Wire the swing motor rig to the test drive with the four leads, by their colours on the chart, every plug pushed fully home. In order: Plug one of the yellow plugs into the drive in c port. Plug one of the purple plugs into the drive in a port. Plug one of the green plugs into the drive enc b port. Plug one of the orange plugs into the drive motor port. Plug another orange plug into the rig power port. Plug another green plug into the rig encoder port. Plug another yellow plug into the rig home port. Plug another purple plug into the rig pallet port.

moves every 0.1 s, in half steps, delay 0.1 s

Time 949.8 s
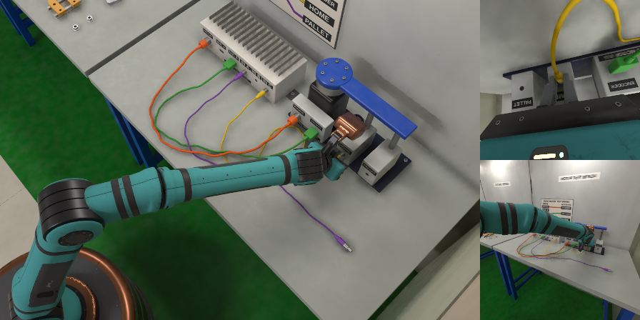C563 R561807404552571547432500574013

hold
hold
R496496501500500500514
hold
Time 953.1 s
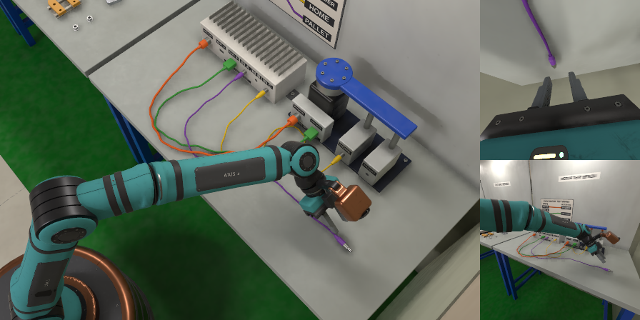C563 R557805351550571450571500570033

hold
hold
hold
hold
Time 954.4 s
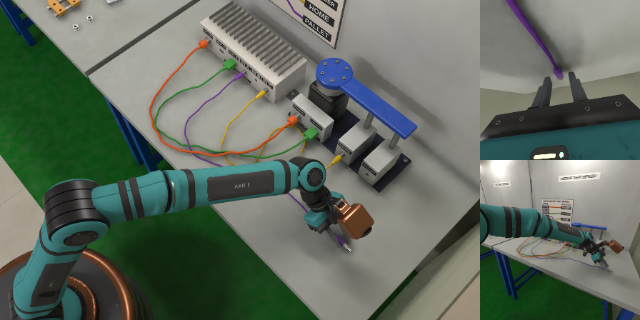C563 R559816344547571448574500567033

hold
hold
hold
R498496500500500500467
hold
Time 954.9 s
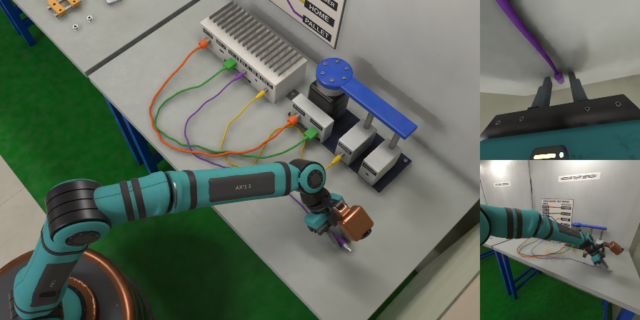C563 R559818344547571448574500567033

hold
hold
R498490502500494500500
R500480508500482500500
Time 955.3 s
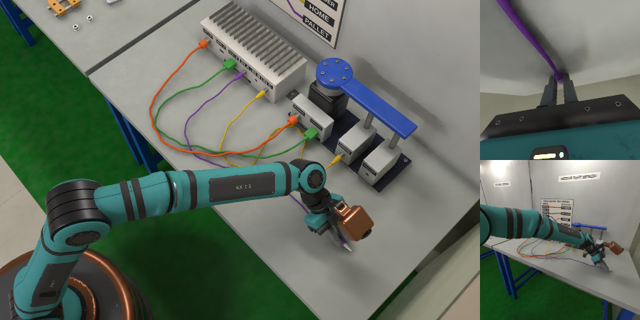C563 R560818344547571448574500567013

R501466516500468500500
R502456522500458500500
R503452526500452498500
R504454530500450498500
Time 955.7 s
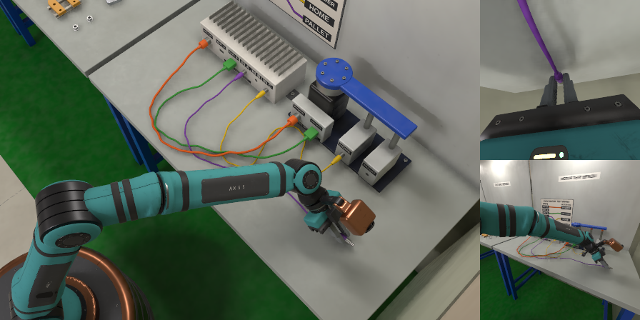C563 R560813346555571456562501578013

R504456532500448498500
R503460534502448500500
R503464536502448500500
R504468540502448500500
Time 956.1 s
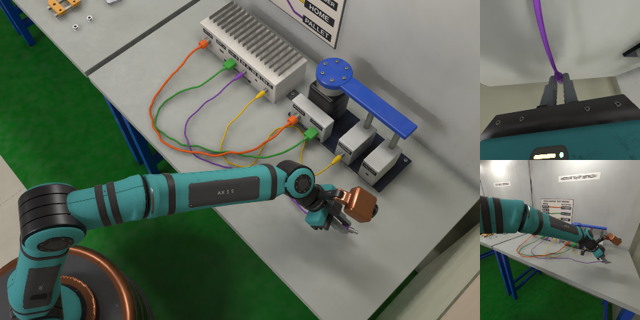C563 R561807351565571473537501593013

R504474544502448500500
R505480548500448500500
R506486550502448500500
R506490552502448498500
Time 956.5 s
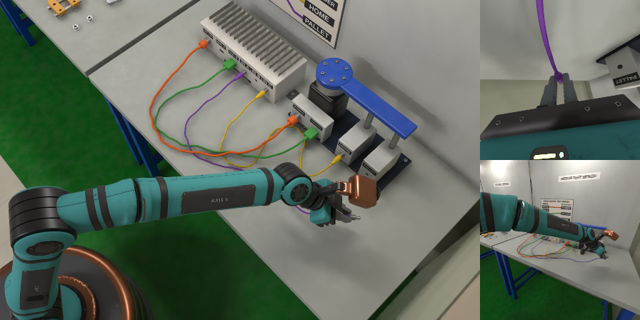C563 R562803358570571493509501600013

R506494554502448500500
R507494556502448500500
R507498558500448500500
R507498556502448500500
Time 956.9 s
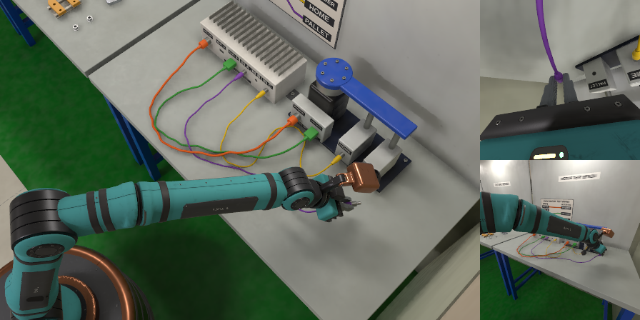C563 R564803367569571513481501598013

R506502554502448500500
R508504551502448500500
R513510546502448500500
R517518544500448500500
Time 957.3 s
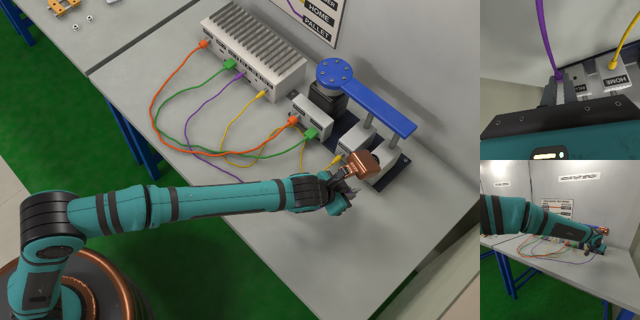C563 R566803375563571532454501589013

R522522539502456502500
R526516538502466502500
R524510530
R516502519
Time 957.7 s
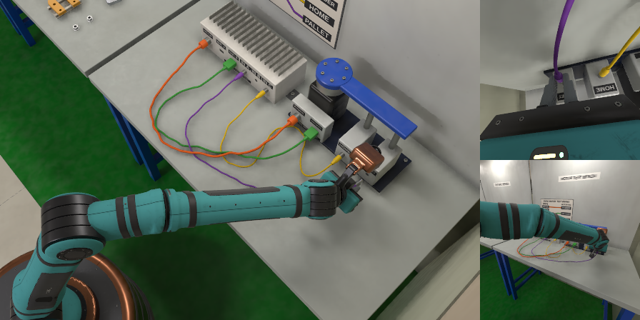C563 R570807382553571546434500575013

R508498511
R501496504500498498500
hold
hold
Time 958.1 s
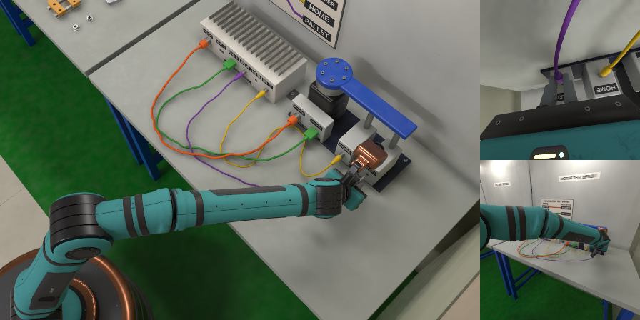C563 R572807383552571548433500574013

R498496500500500500500
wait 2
R501498504
R503498506
R508498509
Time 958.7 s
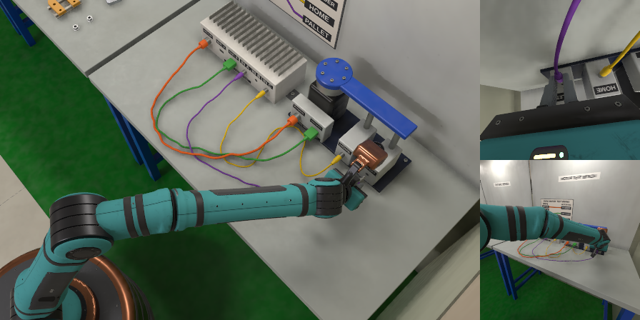C563 R572807384552571548432500574013

R508496511
R508496511
R509496513
R511496512
